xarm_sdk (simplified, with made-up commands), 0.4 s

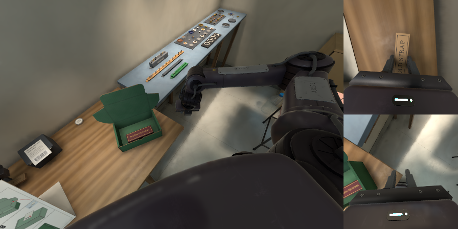R 468 -263 127, 32 -13 -94, -38 -93 0, 26. L 490 623 26, -6 22 -97, 97 24 0, 35. Base. Camera 122 -28 695, 52 -23 -82, -41 -91 0
right.set_servo_cartesian([467.5, -263.4, 127.2, -179.9, -20.0, -22.1])
right.set_gripper_position(200)
left.set_servo_cartesian([489.9, 623.3, 26.0, -179.9, -13.1, 103.7])
left.set_gripper_position(270)
base.move(0.0, 0.0, 0.0)

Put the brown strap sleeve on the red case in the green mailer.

right.set_servo_cartesian([467.0, -263.1, 127.6, -179.8, -20.0, -22.1])
left.set_servo_cartesian([478.3, 583.5, 99.3, -179.8, -13.0, 103.7])
left.set_gripper_position(253)
base.move(0.1, -0.2, 0.0)
